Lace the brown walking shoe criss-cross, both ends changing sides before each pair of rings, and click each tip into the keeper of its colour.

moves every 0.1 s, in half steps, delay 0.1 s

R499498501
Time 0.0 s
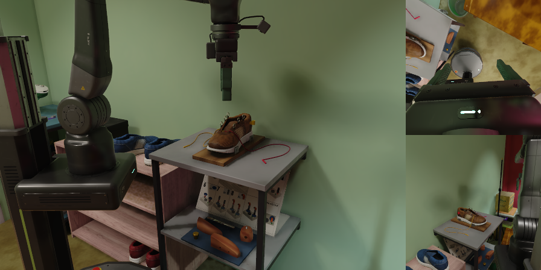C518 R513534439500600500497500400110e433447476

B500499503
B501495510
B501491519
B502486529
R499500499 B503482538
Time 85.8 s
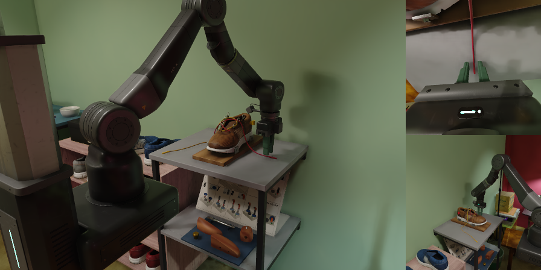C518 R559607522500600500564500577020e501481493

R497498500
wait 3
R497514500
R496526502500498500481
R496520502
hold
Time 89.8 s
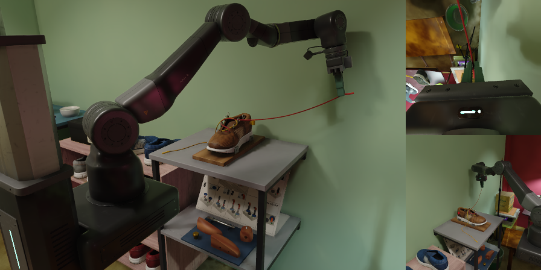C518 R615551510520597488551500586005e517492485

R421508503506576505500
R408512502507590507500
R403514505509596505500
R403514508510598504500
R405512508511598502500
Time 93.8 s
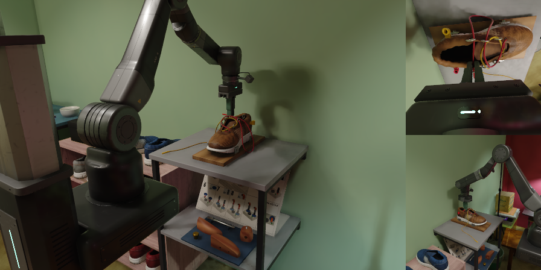C518 R526579556500600500442500419005e474469499

hold
hold
hold
hold
R499496499499500499500
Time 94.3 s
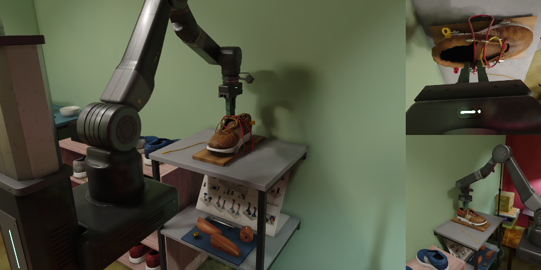C518 R526579556500600500442500418017e474469499

R501482499495502493500
R499468499493502490500
R487472505491500486500
R476488514489498485500
R474502517489500485500
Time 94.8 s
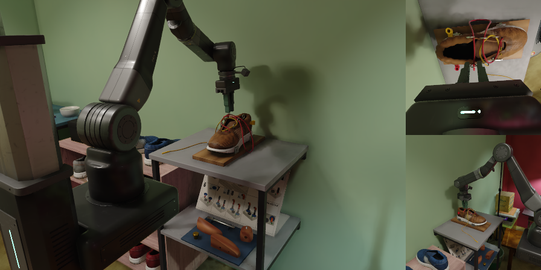C518 R525574557508599494442500419017e471468499

R478510515492500488500
R488506508495500493500
hold
hold
R500500497
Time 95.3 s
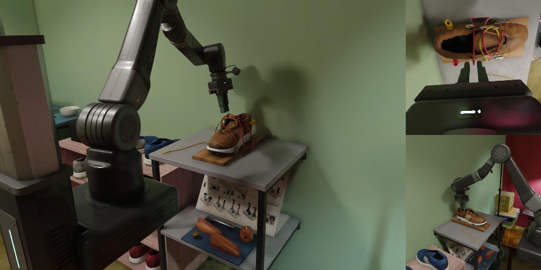C518 R521576560516598489442500419017e467469503

hold
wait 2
R499508499
R500518497
R500522497
R500516497
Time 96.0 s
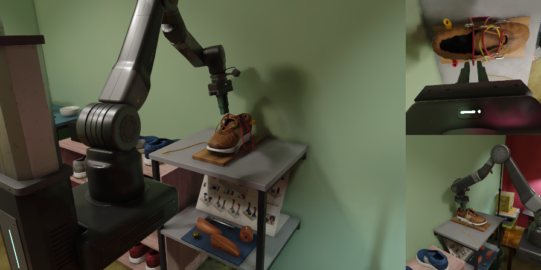C518 R521578560515598489442500419017e467470504

R499508499
hold
hold
R500498497500500500483
hold
hold
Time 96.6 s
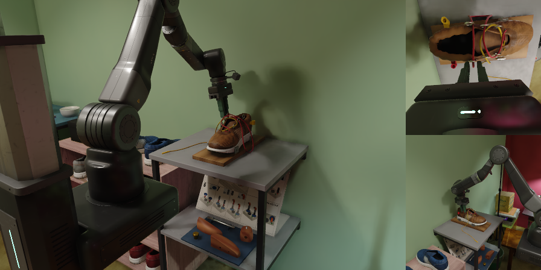C518 R521580560515598489442500419017e468471505

hold
R496500502
R481502512501500501500
R464502524
R452502535503500503500
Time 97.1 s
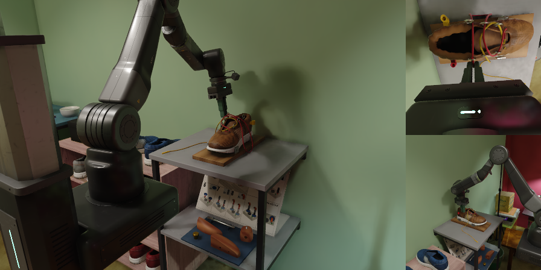C518 R519581561515598489442500419005e467471505

R441502543503502506500
R433500555505502507500
R423498565505504507500
R418496571506506505500
R418496574506504505500
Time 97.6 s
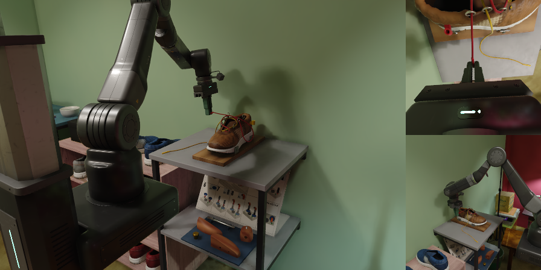C518 R503581575511599492440500420005e460474511

R418496574505504507500
R418498574505506507500
R418496574507506507500
R419496573507504507500
R425496567505504507500
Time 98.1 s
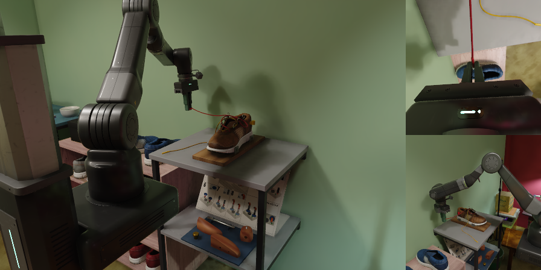C518 R482581594506600495437500423005e450481520

R434496559505504507500
R451496544
R469496528503502503500
R485498513
hold
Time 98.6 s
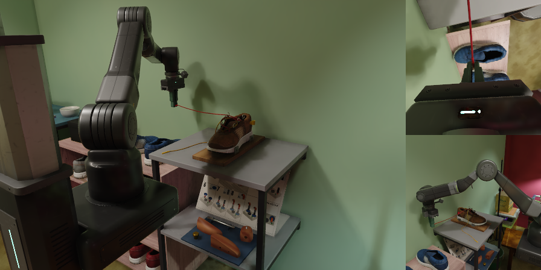C518 R464580611500600499434500425005e444489527

R500498497
hold
hold
hold
hold
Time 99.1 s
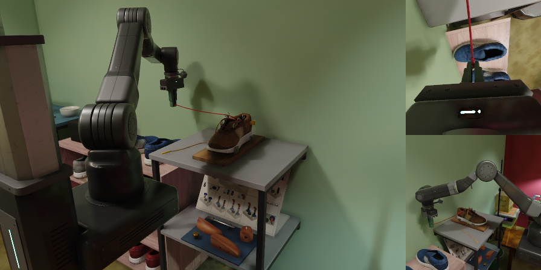C518 R463580612500600499434500425005e444489527

R501498496
hold
R503496497
hold
hold
